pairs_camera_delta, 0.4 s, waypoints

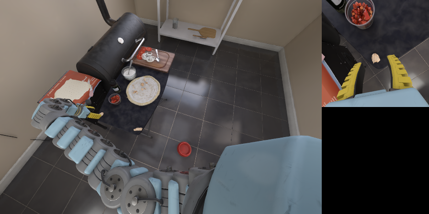R -452 41 751, 23 16 96, 75 60 -28, 60. Base. Camera 1497, 0 -42 -91

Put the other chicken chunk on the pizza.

position x=+0 y=-1 z=+7 rotation rx=+0.0 ry=-0.8 rz=-0.2 grip=-3 | base forward=+0 left=+0 turn_left=+0.0
